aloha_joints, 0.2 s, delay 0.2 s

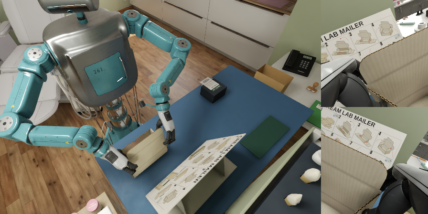R joints 69 47 -76 97 55 -49 61, 557 -161 161, -1 38 -93, 100 3 0, 39, tips 12 20 124, 21 74 125, 4 74 125. L joints 75 25 -85 92 42 -58 86, 553 12 161, 1 -37 -93, -100 -3 0, 39, tips 12 -20 124, 21 -74 125, 4 -74 126. Torso joints 422. Base. Camera 902 -220 898, -52 36 -77, 62 78 -6
[1.312, 0.430, -1.489, 1.603, 0.731, -1.015, 1.496, 0.41, 0.012, -0.020, 0.124, 0.021, -0.074, 0.125, 0.004, -0.074, 0.126, 1.204, 0.814, -1.330, 1.687, 0.967, -0.852, 1.069, 0.41, 0.012, 0.020, 0.124, 0.021, 0.074, 0.125, 0.004, 0.074, 0.125, 0.422, 0.000, 0.000, 0.000]

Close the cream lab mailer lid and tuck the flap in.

[1.313, 0.413, -1.489, 1.589, 0.728, -1.017, 1.501, 0.41, 0.018, -0.020, 0.124, 0.021, -0.074, 0.125, 0.004, -0.075, 0.125, 1.212, 0.798, -1.342, 1.682, 0.959, -0.852, 1.086, 0.40, 0.017, 0.020, 0.124, 0.021, 0.075, 0.125, 0.004, 0.074, 0.125, 0.421, 0.000, 0.000, 0.000]
